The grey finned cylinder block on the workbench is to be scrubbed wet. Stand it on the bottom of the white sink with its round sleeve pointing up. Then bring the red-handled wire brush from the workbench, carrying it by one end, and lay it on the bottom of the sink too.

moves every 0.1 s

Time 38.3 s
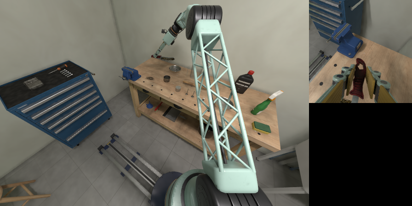C548 R503617517443581514524500597031e551530388

hold
hold
B499498499
B494492497
R501500500 B487484495
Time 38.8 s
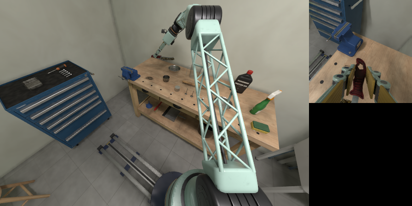C548 R503617517444581514524501597031e550530389

B480475492
R502499500 B474467490
B469460488
B465455486
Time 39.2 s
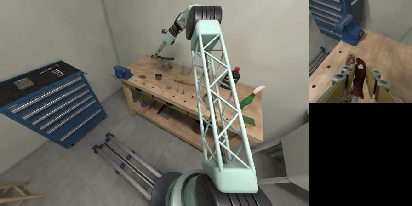C548 R504617517443581514524500597031e548530390

B462450484
B461447483
B460445483
B461444483
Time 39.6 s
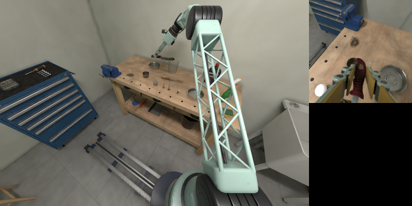C548 R504617517443581514524500597031e547530390

B463445484
B466449484
B470453486
B474458488
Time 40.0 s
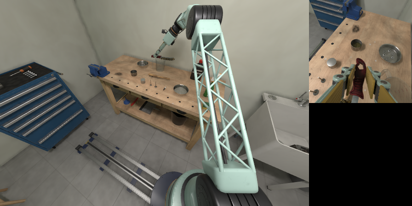C548 R503617517443581514525500597031e548530389

B478465490
B483473492
B489481494
B495491497
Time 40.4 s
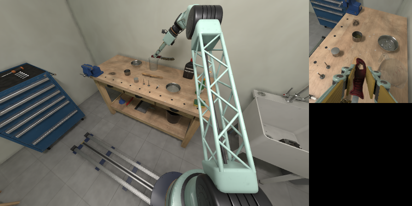C548 R503617517443581515525500597031e550530388

hold
hold
hold
hold
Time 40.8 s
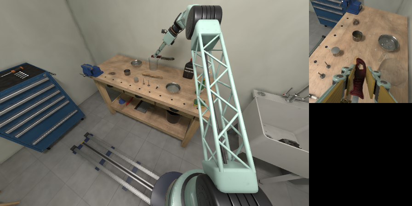C548 R503617517443581514524500597031e551530388

hold
hold
hold
hold
R510497496500501499500
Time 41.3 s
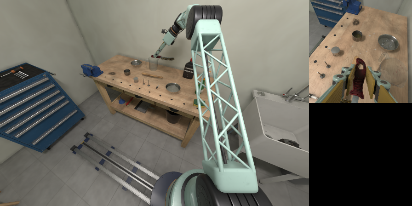C548 R503617517443581514525500597031e551530388

R522493492500502499500
R535488488499503498500
R544486486499504497500
R552486481498505497500
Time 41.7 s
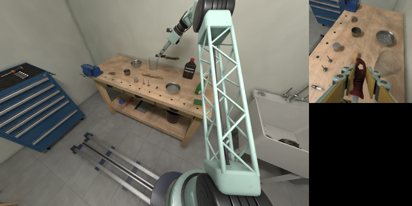C548 R517613512445582517529500596031e557520382

R558485478499505496500
R562485477499506496500
R562487477498507496500
R562489477498507496500
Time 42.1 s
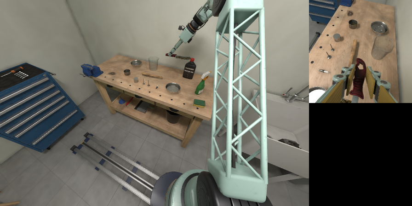C548 R542607503449583523539498592031e569505371

R562491476498507497500
R562493475498507497500
R562494475499508497500
R561496474499509497500
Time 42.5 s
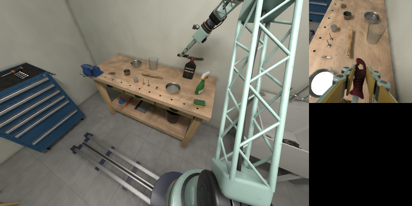C548 R569604492454584528549498587031e580495360

R561497473499510498500
R561499473499510498500
R561501472498510498500
R560502471499510498500
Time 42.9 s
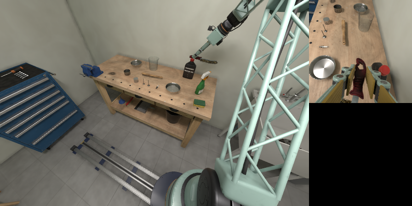C548 R595604481459584535561497579031e591487349

R560503471499511498500
R559504470499512499500
R559506469499512499500
R558508469499512499500
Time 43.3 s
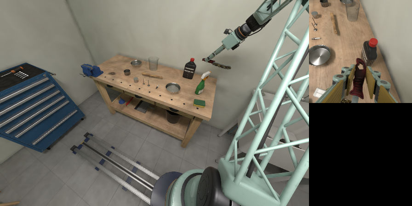C548 R621606468466584542574497567031e600482338

R558508468499513499500
R557510467499513499500
R557511467499514500500
R556512466499514500500
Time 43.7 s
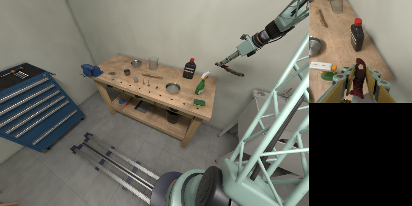C548 R645610454473583549586497552031e610480329

R555512466499514500500
R555513465500515499500
R555514464499516499500
R554515464499516500500
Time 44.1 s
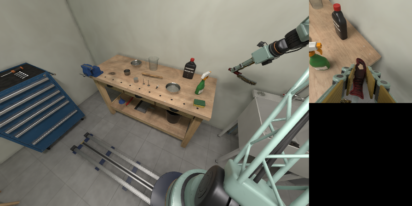C548 R669615439483582554595498532031e619478320

R554516464499516500500
R553518463499516499500
R553517462499516499500
R552518462499516499500
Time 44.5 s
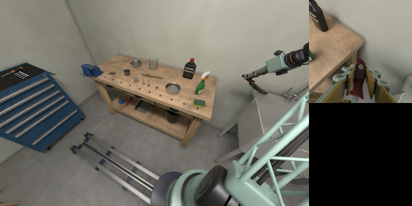C548 R692622423495582557600500510031e628479313

R552518462499517500500
R551518462499517499500
R551518461499517499500
R551519461499518499500
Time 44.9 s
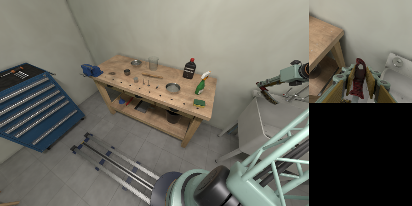C548 R714630406507581557599501486031e637482306

R551520460499518499500
R550520460499518499500
R550520460499518499500
R550520460499518499500
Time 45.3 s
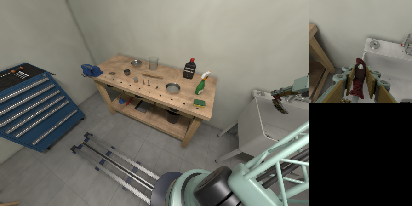C548 R736638389521581554592502462031e646486300

R549520461499518498500
R547518461499517498500
R544518463499516498500
R539515468499515498500
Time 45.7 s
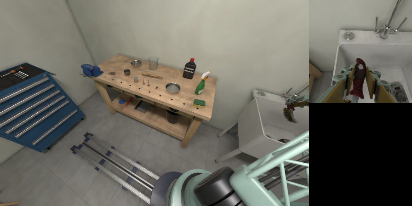C548 R756647372533581548581502441031e655492295

R532512475499512498500
R524509482499510498500
R517506488499507499500
R508503495499504499500
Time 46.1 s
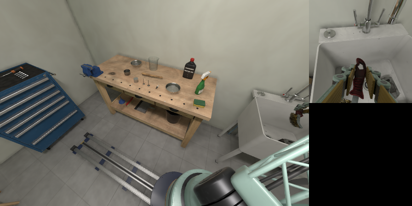C548 R767651363541581543572501430031e660495294

R502501499
R500500501
hold
R500503501
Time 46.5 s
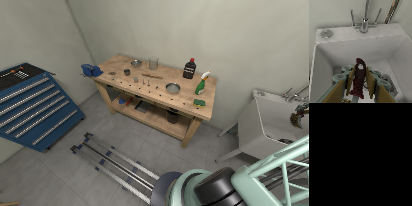C548 R768651363542581542571500429031e660495294

R501513503500500501500
R504526505
R508540508500499502500
R510547509
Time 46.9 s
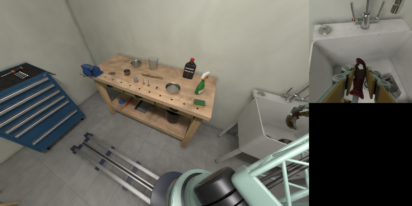C548 R769661365540582541571501430031e666503297

R511555510501500501500
R512558512501500500500
R512560512
R513560512
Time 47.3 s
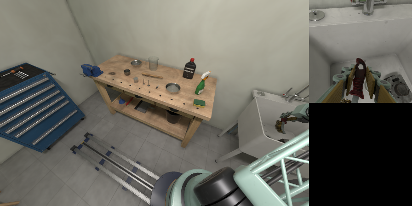C548 R773687369537583542572503430031e677522303

R513560511
R513561511
R513560511501501498500
R513559511
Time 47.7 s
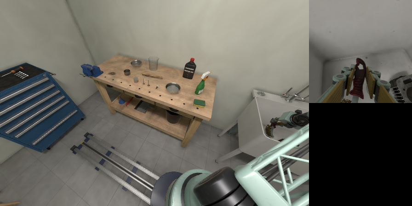C548 R778713374538583542572503430031e687545310

R512558510500501497500
R511555508500501497500
R509549507
R507544505
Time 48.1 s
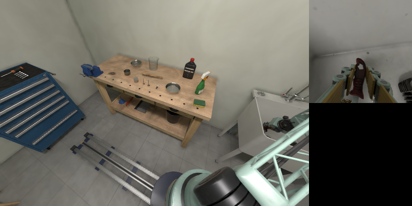C548 R782737377539582541571501430031e692568314

R504537503500501498500
R503532502
R503525502
R501520501500500499500
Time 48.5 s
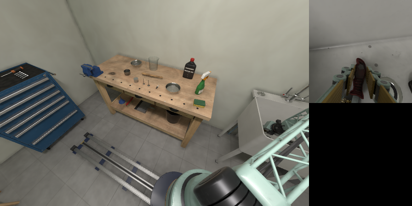C548 R783752378541582541571500429031e694582316

R501512500
R500508500
R500503500
hold
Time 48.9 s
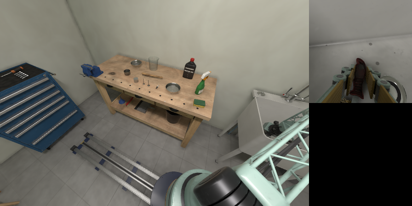C548 R783756378541581542571500430031e695585316

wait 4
R499499500
hold
hold
hold
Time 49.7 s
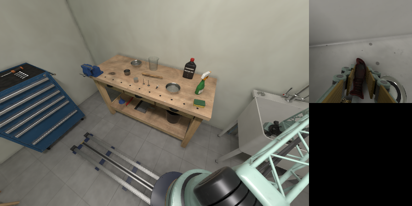C548 R783756378541581541571500430031e695585316

R500500500500500500525
hold
hold
hold
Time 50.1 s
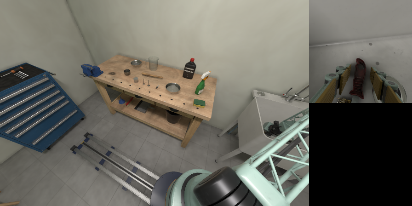C548 R783756378542581541571500429056e695585316

hold
hold
R499496499
R499487499
R498476498
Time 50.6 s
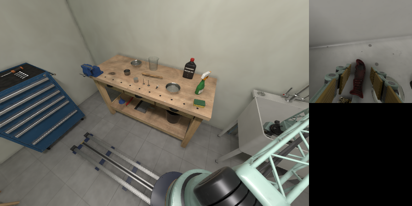C548 R783752378542581542571500429056e694583316

R497466497500500501500
R495457495
R493448494
R491444493500499502500
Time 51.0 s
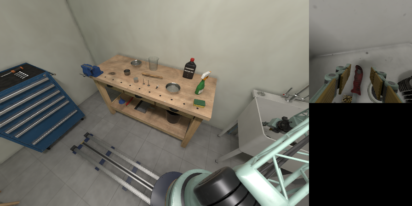C548 R781732376542580542571500429056e692566314

R490442492500499503500
R490442491
R489442490
R489443490500499503500
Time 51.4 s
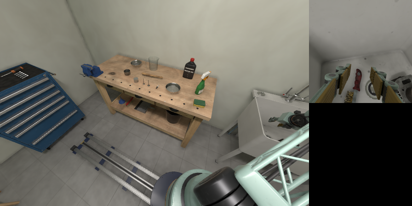C548 R777707372541581542571501430056e686542309

R488443489
R488444489
R488443489499500501500
R489443489
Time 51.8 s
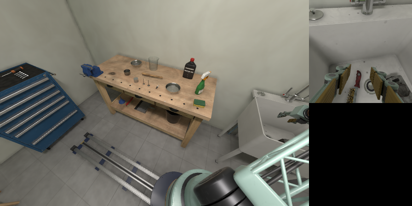C548 R773682368540581542571502429056e677521303

R488443489
R489446490499500500500
R489449490
R491457492499500500500
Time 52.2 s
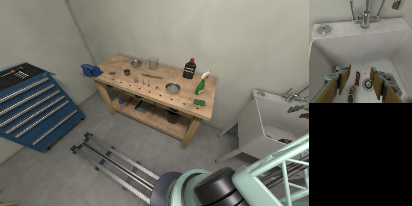C548 R769659364541581542571501429056e666503297

R494466493
R496479496500499500500
hold
R499500500500500500500
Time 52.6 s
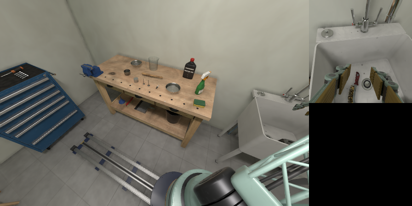C548 R767651362541581542571500430056e660495294

hold
hold
hold
hold
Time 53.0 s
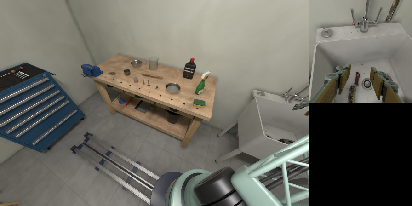C548 R767652362541581542571500429056e660495294

hold
hold
hold
hold
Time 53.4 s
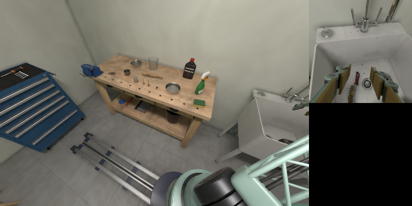C548 R767652362541581542571500429056e660495294

hold
hold
hold
hold
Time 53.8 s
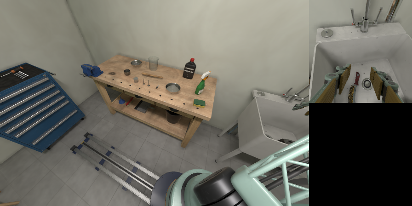C548 R767652362541581542571500429056e660495294

done
